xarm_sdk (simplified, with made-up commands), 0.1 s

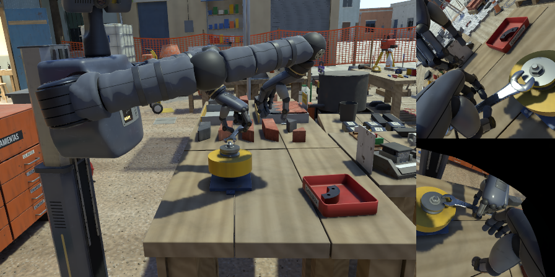R 543 78 189, -1 0 -100, -85 53 1, 52, tips 15 13 124, 21 80 125, 4 80 125, -13 81 122, -28 83 109. L 431 106 122, 5 -1 -100, -98 20 -5, 6, tips 18 -31 107, 19 -60 108, 7 -45 63, -10 -42 56, -22 -42 51. Base. Camera 509 -911 415, -16 94 -29, 99 15 -5
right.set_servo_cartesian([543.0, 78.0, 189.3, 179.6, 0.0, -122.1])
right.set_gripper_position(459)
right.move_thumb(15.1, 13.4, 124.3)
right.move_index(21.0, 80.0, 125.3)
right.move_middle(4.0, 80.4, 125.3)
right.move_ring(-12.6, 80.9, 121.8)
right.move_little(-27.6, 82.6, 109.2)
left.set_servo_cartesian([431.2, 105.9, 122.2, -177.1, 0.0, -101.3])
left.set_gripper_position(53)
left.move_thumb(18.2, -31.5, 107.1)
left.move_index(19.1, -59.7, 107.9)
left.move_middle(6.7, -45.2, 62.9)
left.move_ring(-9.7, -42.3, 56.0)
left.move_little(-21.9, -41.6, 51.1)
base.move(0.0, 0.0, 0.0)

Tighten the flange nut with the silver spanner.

right.set_servo_cartesian([543.0, 78.7, 189.5, 179.7, 0.0, -122.2])
right.set_gripper_position(458)
right.move_thumb(15.3, 13.2, 124.3)
right.move_index(20.3, 80.4, 125.3)
right.move_middle(4.0, 80.3, 125.3)
right.move_ring(-12.6, 81.2, 121.8)
right.move_little(-27.4, 82.5, 108.7)
left.set_servo_cartesian([431.2, 105.8, 121.9, -177.8, -0.3, -101.4])
left.set_gripper_position(0)
left.move_thumb(18.1, -37.5, 103.4)
left.move_index(20.1, -52.0, 103.4)
left.move_middle(6.7, -44.4, 62.5)
left.move_ring(-9.8, -42.4, 55.8)
left.move_little(-21.4, -41.2, 51.5)
